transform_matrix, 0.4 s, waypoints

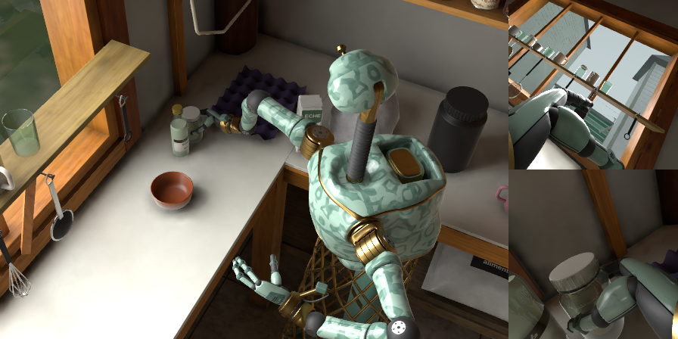R 323 -604 56, 92 -8 -37, -9 -100 0, 65, tips 13 2 105, 17 79 106, 3 80 105. L 353 118 298, 3 -99 12, -92 -8 -38, 81, tips 13 10 103, 18 -89 104, 3 -89 105. Camera 678 933 1609, -24 -62 -75, -95 32 3
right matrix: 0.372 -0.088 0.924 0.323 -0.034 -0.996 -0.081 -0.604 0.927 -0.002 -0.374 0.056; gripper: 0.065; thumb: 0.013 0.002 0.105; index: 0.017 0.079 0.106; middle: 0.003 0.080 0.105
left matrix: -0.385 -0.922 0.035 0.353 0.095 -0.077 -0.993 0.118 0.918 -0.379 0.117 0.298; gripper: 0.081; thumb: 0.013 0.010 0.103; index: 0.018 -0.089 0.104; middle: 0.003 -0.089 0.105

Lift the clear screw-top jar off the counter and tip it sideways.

right matrix: 0.373 -0.087 0.924 0.316 -0.034 -0.996 -0.080 -0.604 0.927 -0.001 -0.374 0.071; gripper: 0.049; thumb: 0.015 0.041 0.098; index: 0.017 0.053 0.105; middle: 0.003 0.065 0.103
left matrix: -0.385 -0.922 0.035 0.354 0.095 -0.077 -0.992 0.117 0.918 -0.379 0.118 0.298
